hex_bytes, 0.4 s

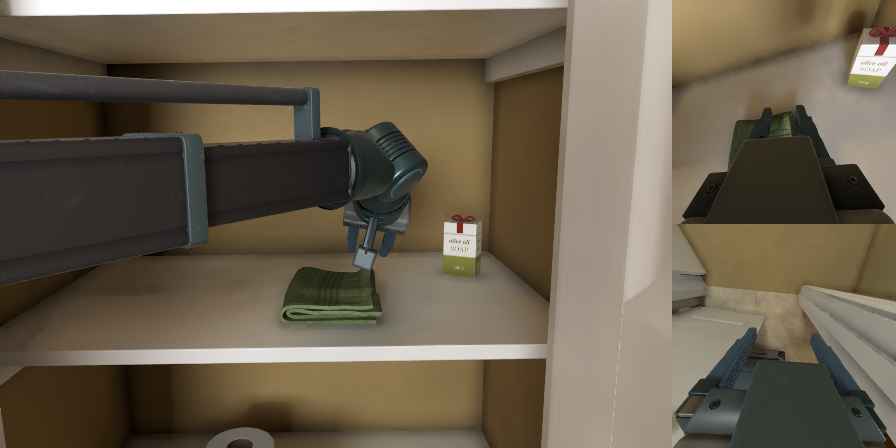R 362 281 -299, 0 100 0, 0 0 -100, 80. L 45 181 784, -4 58 82, 99 16 -6, 36. Camera 1065, 0 18 98, 100 1 0

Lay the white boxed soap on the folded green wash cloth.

80080080080080080000070F88B6745608667CD845
